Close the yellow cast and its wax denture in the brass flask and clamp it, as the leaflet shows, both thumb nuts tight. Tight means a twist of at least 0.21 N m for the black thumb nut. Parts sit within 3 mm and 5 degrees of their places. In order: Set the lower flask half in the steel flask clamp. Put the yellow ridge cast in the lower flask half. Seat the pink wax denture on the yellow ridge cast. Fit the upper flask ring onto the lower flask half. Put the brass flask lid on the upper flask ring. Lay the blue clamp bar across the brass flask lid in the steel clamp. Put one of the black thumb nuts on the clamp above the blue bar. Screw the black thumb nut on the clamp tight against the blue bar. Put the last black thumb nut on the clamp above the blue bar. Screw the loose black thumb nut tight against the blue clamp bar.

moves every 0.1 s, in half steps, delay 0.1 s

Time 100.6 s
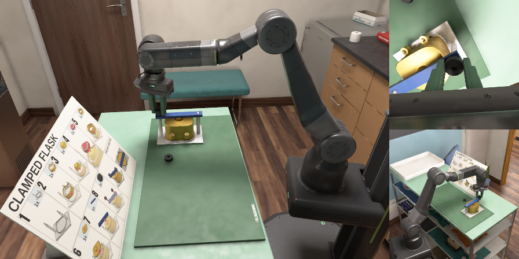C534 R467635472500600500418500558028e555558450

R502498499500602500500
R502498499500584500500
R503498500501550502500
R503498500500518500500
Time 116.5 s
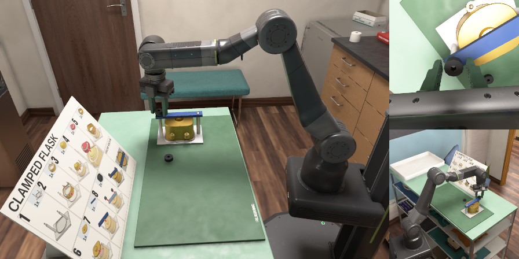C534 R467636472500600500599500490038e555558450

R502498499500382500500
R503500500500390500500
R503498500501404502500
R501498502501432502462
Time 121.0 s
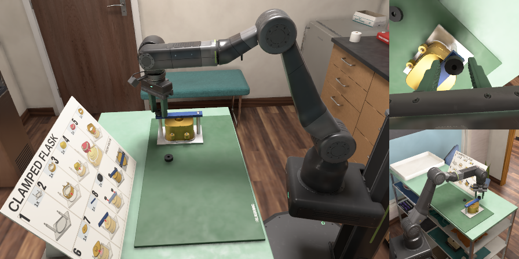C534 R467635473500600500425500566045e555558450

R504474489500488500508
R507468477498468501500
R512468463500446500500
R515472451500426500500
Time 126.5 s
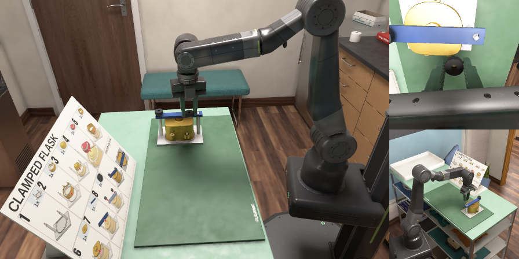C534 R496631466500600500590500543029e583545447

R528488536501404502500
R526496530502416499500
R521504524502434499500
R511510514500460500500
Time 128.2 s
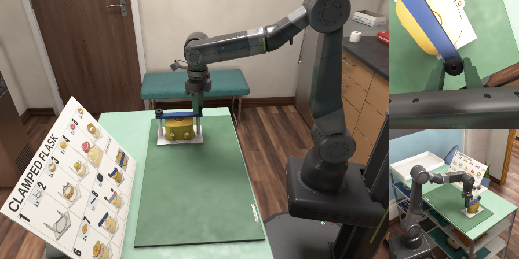C534 R502634474500600500540500592029e586544449

hold
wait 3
R501502502500550500500
R501502502500600500500
R503502500500616500500
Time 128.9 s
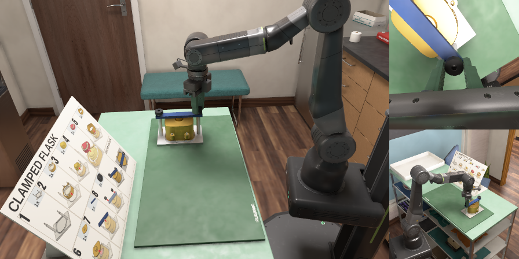C534 R502634474500600500570500571029e586544449

R502502499500618500500
R502502499500620500500
R501502502500620500500
R501502502500618500500
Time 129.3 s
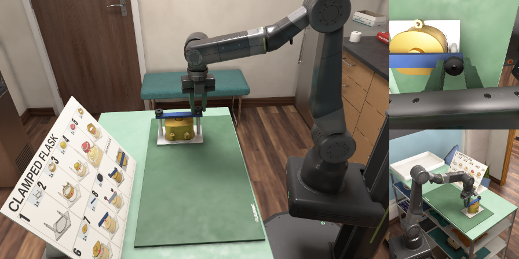C534 R502634474500600500598500479029e586544449

R501502502500618500500
R501502502500618500500
R503502500500620500500
R503502500500620500500
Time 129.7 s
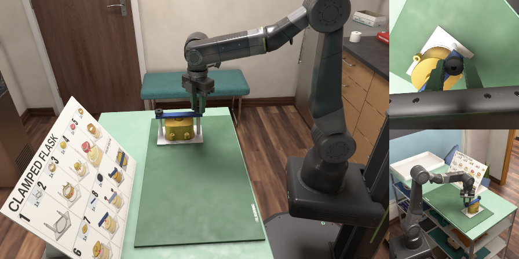C534 R502634474500600500555500416029e586544449

R503502500500618500500
R501502502500618500500
R501502502500618500500
R501502502500620500500
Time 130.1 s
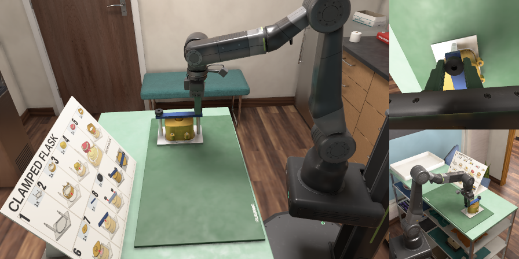C534 R502634474500600500470500405029e585544449

R503502500500620500500
R503502500501618502500
R503502500500618500500
R503502500500620500500
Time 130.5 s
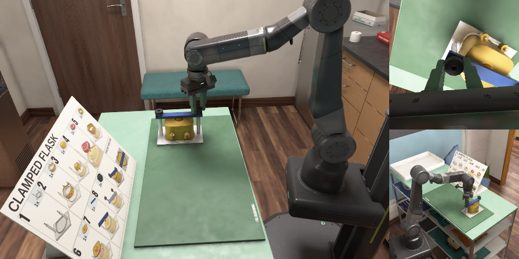C534 R502634474500600500407500464029e586544449

R503502500500620500500
R503502500500618500500
R503502500500618500500
R503502500500618500500
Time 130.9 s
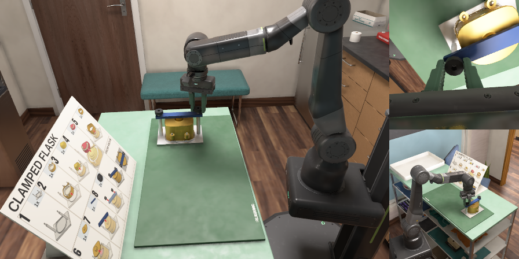C534 R502635474500600500420500560029e585544449

R503502500500618500500
R503500500500606500500
R503500500500586500510
R503500500500550500509
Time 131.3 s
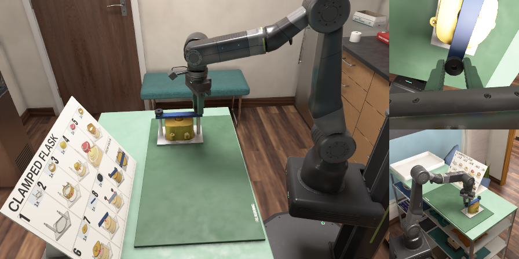C534 R502635474500600500474500597029e585544449

R503500500500518500500
hold
hold
R500500500
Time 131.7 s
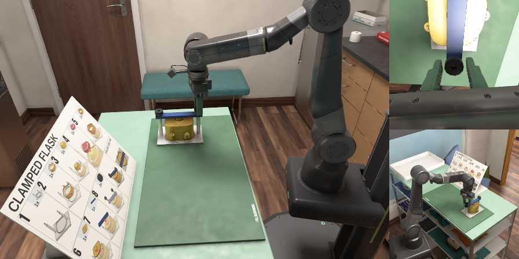C534 R502635474501600500482500598038e585544449

R500500500501492502500
R500500500501450502500
R502498499500406500500
R502498499500386500500
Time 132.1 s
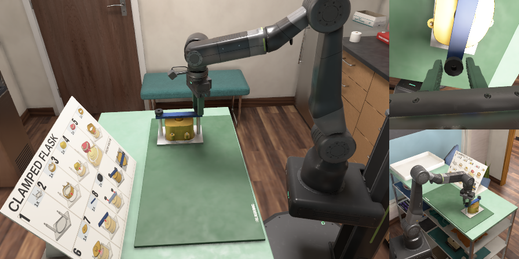C534 R502635474500600500438500579038e585544449

R502498499500382500500
R503498500500382500500
R503498500500384500500
R500500500500384500500
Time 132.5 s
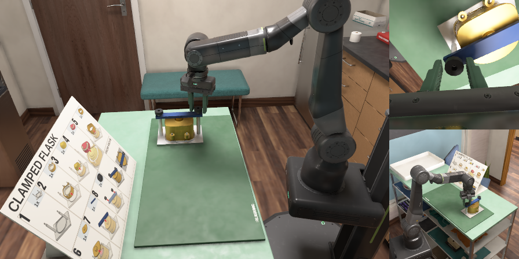C534 R502635474500600500400500501038e586544449

R500500500500382500500
R502500499500382500500
R503498500500382500500
R503498500500382500500
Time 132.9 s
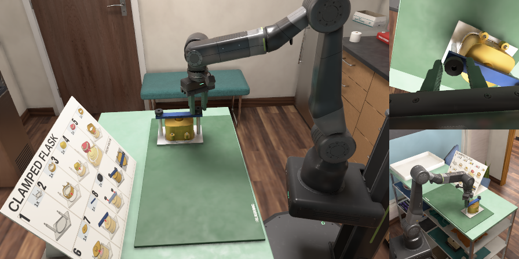C534 R502635474500600500428500430038e586544449

R502498499500384500500
R502500499501384502500
R500500500501382502500
R503498500502382499500
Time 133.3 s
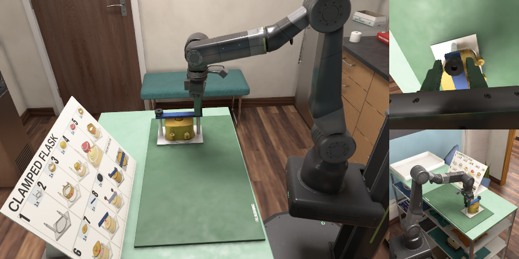C534 R502635474500600500521500402038e586544449

R503498500502382499500
R502500499500382500500
R500500500500384500500
R500498500501384502500
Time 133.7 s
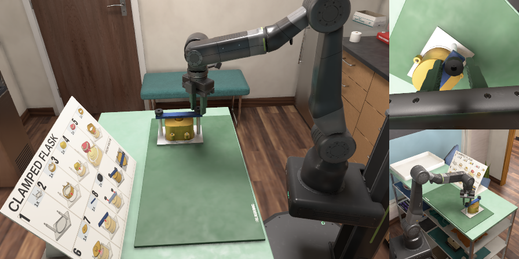C534 R502635474500600500583500445038e585544449

R502498499501382502500
R503498500500382500500
R503500500500386500500
R502500499500398500500
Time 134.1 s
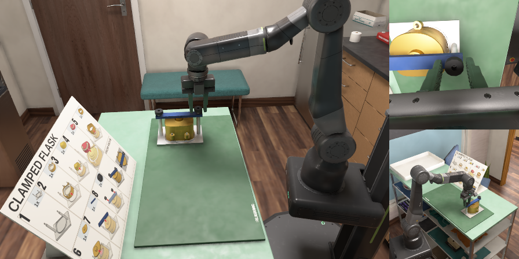C534 R502635474500600500592500539038e586544449

R502498499500416500462
R500498500500450500500
hold
R503500500
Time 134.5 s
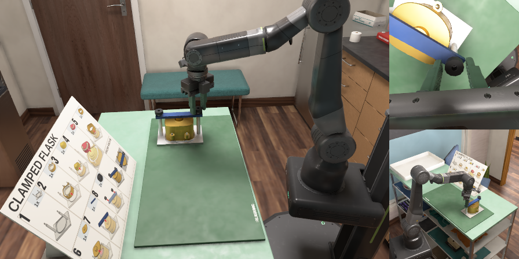C534 R502635474500600500576500565029e585544449

hold
R502500499500500500500
R502500499500508500500
R502500499500550500500
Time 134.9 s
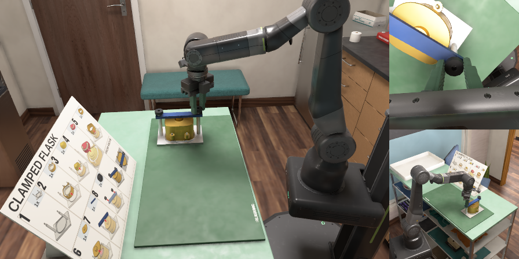C534 R502635474500600500581500559029e585544449

R502500499500594500500
R502500499500612500500
R502500499500616500500
R502500499500618500500
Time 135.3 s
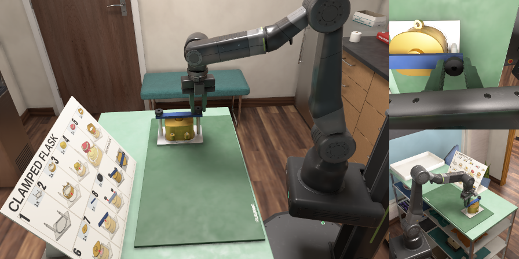C534 R502635474500600500598500479029e585544449

R502500499500618500500
R502500499500618500500
R500500500500618500500
R500500500500618500500
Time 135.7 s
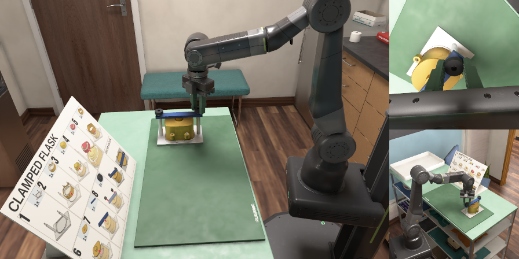C534 R502635474500600500554500416029e586544449

R500500500500616500500
R500500500500616500500
R500500500500618500500
R500500500500618500500
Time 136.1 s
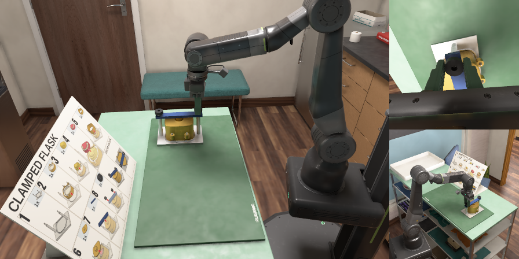C534 R502635474500600500458500409029e586544449

R500500500500618500500
R501500502500618500500
R501500502500618500500
R501500502500618500500
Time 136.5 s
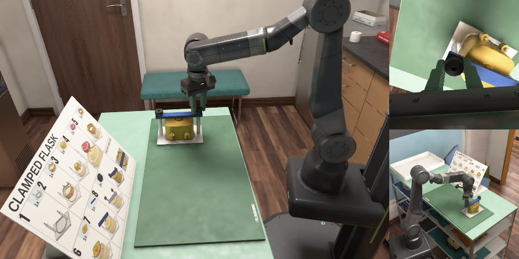C534 R502635474500600500403500476029e585544449

R501500502500616500500
R501500502500616500500
R501500502500618500500
R501500502500618500500
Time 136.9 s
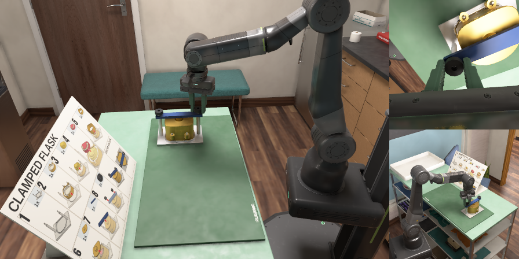C534 R502635474501600500414500551029e585544449

R503500500500616500500
R503500500500604500500
R503500500500584500500
R503500500500550500500
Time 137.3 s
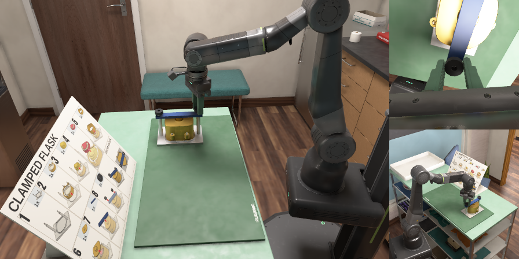C534 R502635474500600500474500597029e585544449

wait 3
R503500500500500500510
R503500500500500500509
hold
hold
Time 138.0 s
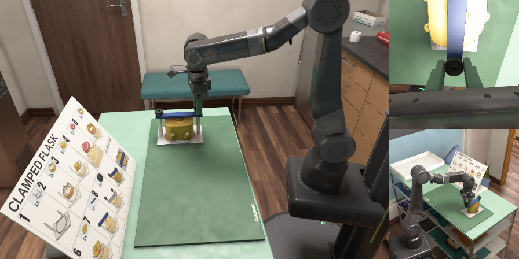C534 R502635474500600500482500598029e585544449

hold
hold
R500498500501474502500
R500498500501426502500
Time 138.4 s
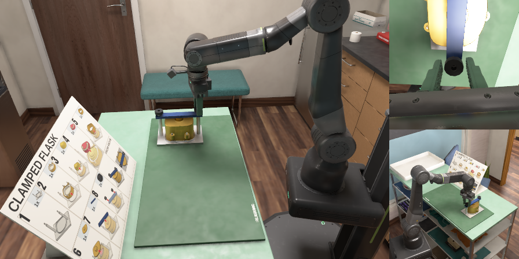C534 R502635474500600500466500594038e585544449

R502498499500392500500
R503498500500384500500
R503500500500384500500
R502500499500382500500
